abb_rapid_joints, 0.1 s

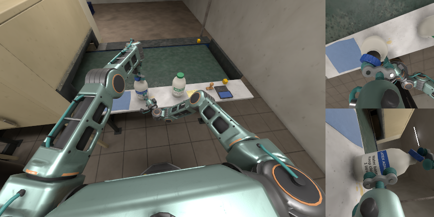R joints 73 1 38 69 -51 53 3, 666 52 87, 92 40 -3, 3 2 100, 40. L joints 101 -16 14 25 34 -73 132, 722 65 224, -1 -2 -100, -55 -83 2, 40. Torso joints 696. Camera 120 -9 724, 55 -7 -83, -13 -99 0
T_ROB_R: MoveAbsJ [73.1,1.2,37.7,68.6,-50.8,52.5,3.0], vmax, fine, tool0;
T_ROB_R: g_MoveTo 40.0;
T_ROB_L: MoveAbsJ [100.8,-16.3,13.7,24.6,33.5,-73.3,132.5], vmax, fine, tool0;
T_ROB_L: g_MoveTo 40.0;
Set_torso [695.6];

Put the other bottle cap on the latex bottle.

T_ROB_L: MoveAbsJ [102.8,-16.0,14.9,26.5,35.0,-73.0,131.2], vmax, fine, tool0;
